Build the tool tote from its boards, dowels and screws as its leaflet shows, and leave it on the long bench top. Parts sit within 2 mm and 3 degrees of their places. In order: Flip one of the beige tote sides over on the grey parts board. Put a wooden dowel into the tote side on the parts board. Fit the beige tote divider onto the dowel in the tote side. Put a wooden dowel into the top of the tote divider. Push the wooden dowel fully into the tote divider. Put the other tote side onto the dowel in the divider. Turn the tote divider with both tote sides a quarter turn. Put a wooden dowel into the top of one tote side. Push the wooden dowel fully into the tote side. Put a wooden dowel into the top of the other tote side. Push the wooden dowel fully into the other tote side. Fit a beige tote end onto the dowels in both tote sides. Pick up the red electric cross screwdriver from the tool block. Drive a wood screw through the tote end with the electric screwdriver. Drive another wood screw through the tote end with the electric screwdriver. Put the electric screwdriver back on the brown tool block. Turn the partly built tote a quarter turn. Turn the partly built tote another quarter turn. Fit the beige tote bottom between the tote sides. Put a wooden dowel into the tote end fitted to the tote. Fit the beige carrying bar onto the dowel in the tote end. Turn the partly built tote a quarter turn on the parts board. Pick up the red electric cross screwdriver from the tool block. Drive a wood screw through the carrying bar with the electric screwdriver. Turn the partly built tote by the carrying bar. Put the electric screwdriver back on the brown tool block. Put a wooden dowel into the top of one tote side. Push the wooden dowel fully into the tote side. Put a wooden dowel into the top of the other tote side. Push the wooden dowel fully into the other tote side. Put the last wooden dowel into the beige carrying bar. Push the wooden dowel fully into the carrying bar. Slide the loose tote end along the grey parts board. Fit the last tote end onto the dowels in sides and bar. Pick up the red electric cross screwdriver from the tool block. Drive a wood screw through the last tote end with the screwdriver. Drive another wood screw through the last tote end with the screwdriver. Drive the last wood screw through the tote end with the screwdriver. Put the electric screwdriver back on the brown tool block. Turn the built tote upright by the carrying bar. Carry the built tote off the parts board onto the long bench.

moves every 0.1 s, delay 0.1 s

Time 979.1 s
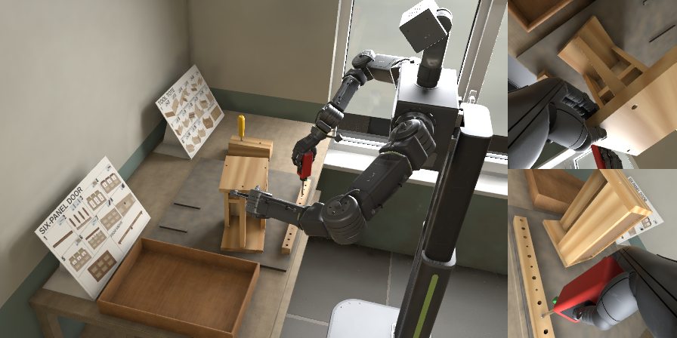C535 R551773641498600499408498461036t513515604i517562605m502564605r489554602l476560592e613704710 L506755577508500600500400500009t513472604i520451606m506451605r491465547l482465542e557706487

R502502501
R502500501
R501498501
R501494500
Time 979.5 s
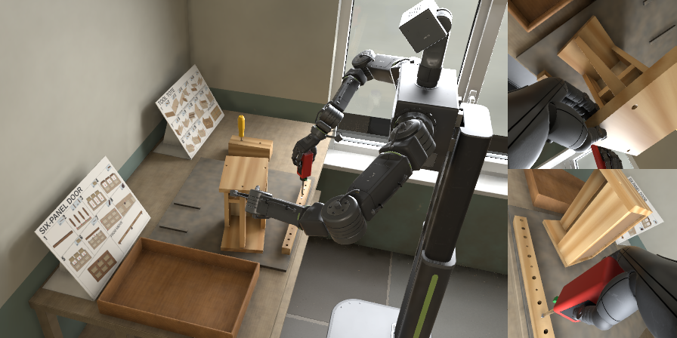C535 R551773641498600499408498461036t513515604i517562605m502564605r489554602l476560592e613704710 L506755577508500600500400500009t513472604i520451606m506451605r491465547l482465542e557706487

R501488500t503546477
R502481500
R502477500
R502476500
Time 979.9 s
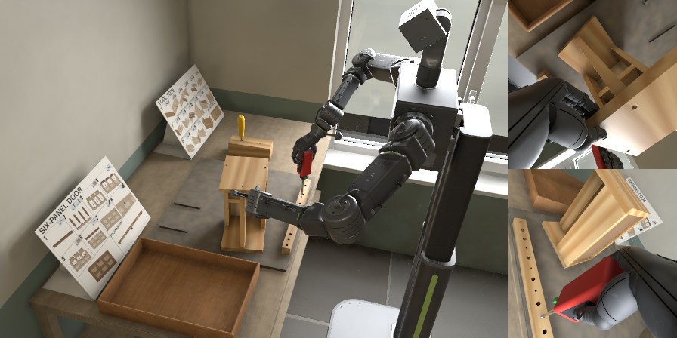C535 R551770641498600499408498461036t512515604i517562605m502564605r489555602l476560592e614703710 L505755577508500600500400500009t513473604i520451606m506451605r491465547l482465542e557706487

R502478500
R502482500
R501488500
hold
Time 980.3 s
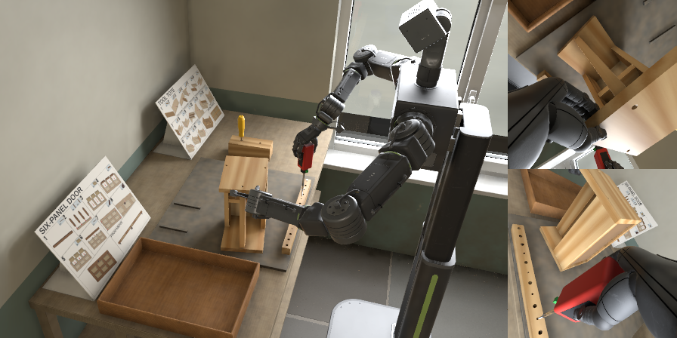C535 R551762641498600499408498461036t512515604i517562605m502564605r489555602l476560592e614699711 L505755577508500600500400500009t513473604i520451606m506451605r491465547l482465542e557706487

hold
hold
hold
R500492501e497492501
R497484500
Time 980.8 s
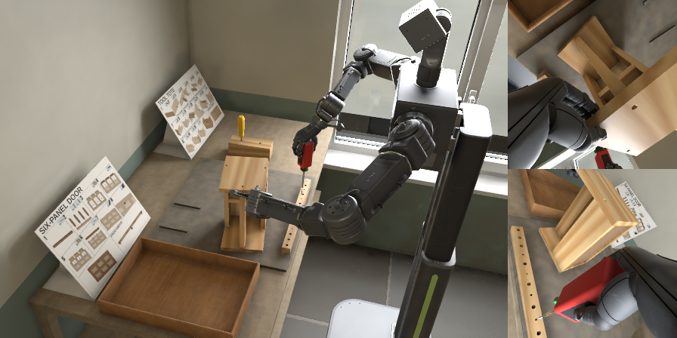C535 R551761641498600499408498461036t512515604i517562605m502564605r489555602l476560592e614699712 L505755577508500600500400500009t513473604i520451606m506451605r491465547l482465542e557706487

R492470500
R488459499
R485447499
R485440498
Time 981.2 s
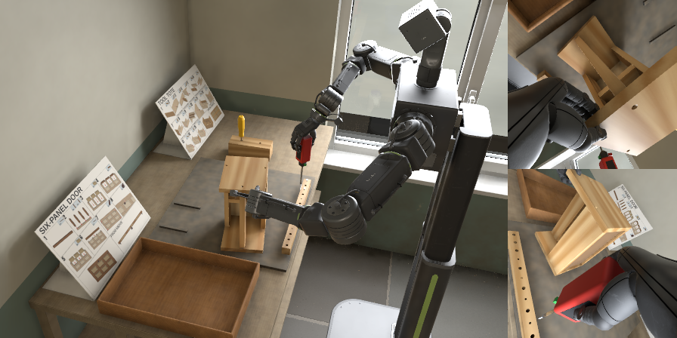C535 R548753641498600499408498461036t512515604i517562605m502564605r489555602l476560592e612694712 L506755577508500600500400500009t513473604i520451606m506451605r491465547l482465542e557706487

R488436498500499500500
R493435497e493468499 Le499502502
R497434496e495468499
R501434495e496468498
